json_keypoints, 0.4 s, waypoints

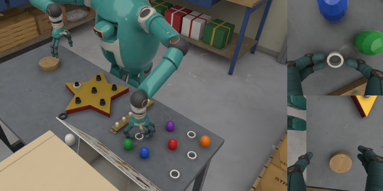R 354 -135 144, 0 0 -100, 97 22 0, 115, tips 0 -67 145, 12 65 147, -12 66 147. L 452 547 7, -1 0 -100, 77 -64 -1, 47, tips 0 33 129, 12 -32 131, -12 -32 130. Base. Camera 1034 1074 948, -57 -49 -66, -66 75 1
{"right": {"points": [353.7, -135.6, 263.7, 287.6, -150.3, 143.7, 419.6, -120.0, 143.7], "thumb": [0.0, -66.8, 145.4], "index": [11.5, 65.5, 147.0], "middle": [-11.5, 66.1, 146.8]}, "left": {"points": [453.9, 547.2, 127.0, 478.3, 526.0, 6.6, 426.6, 569.0, 7.3], "thumb": [0.0, 32.6, 129.5], "index": [11.5, -31.7, 131.0], "middle": [-11.5, -31.9, 130.5]}, "base": [0.0, 0.0, 0.000]}

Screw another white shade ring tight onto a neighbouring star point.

{"right": {"points": [353.9, -135.4, 263.4, 287.6, -150.1, 143.4, 419.9, -119.7, 143.4], "thumb": [0.0, -65.5, 146.1], "index": [11.5, 65.3, 146.9], "middle": [-11.5, 65.3, 146.9]}, "left": {"points": [453.4, 547.2, 122.0, 472.2, 530.8, 1.8, 432.8, 564.2, 2.2], "thumb": [0.0, 24.6, 129.5], "index": [11.5, -23.3, 130.4], "middle": [-11.5, -23.4, 130.5]}, "base": [-0.8, 0.5, 0.000]}
